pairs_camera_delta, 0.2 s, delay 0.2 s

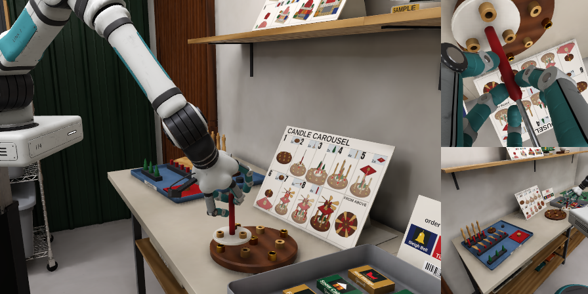R 26 118 947, 37 63 69, 42 -77 48, 61, tips 0 -39 146, 13 -3 146, 23 31 147, -23 31 147, -13 -3 146. Base. Camera 506, -2 -98 -22

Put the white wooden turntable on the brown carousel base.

position x=+4 y=-1 z=+7 grip=-1 thumb thumb_x=+0 thumb_y=+0 thumb_z=+0 index index_x=-5 index_y=+1 index_z=-3 middle middle_x=+0 middle_y=+0 middle_z=+0 ring ring_x=+0 ring_y=+0 ring_z=+0 little little_x=+6 little_y=+1 little_z=-3 | base forward=+0 left=+0 turn_left=+0.0
